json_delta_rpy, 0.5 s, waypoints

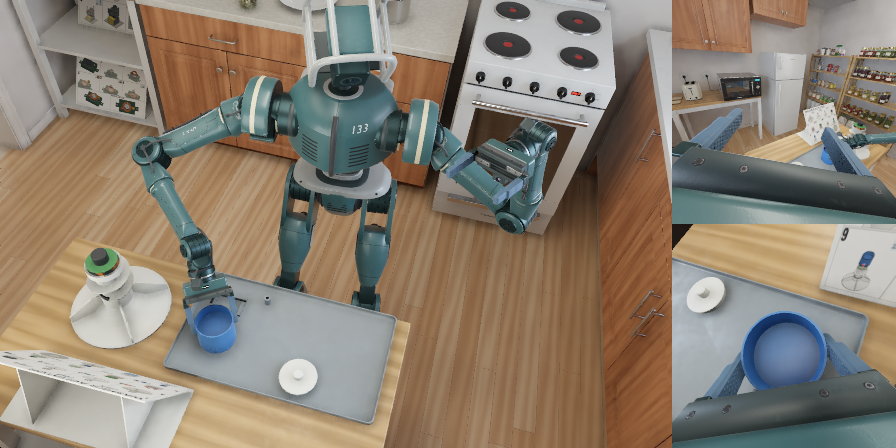R 516 -233 74, 55 33 -77, 51 -86 -1, 98. L 376 329 578, 78 -62 -7, -62 -76 -17, 110. Base. Camera 1240 172 1394, -65 -9 -76, -18 98 4

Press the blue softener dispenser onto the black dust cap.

{"right": {"position": {"x": -3.1, "y": -15.5, "z": 45.8}, "rotation": {"roll": -0.4, "pitch": -0.1, "yaw": -6.9}, "grip": 0.81}, "left": {"position": {"x": 0.3, "y": -0.2, "z": 0.2}}, "base": {"forward": -0.1, "left": 0.0, "turn_left": 0.0}}
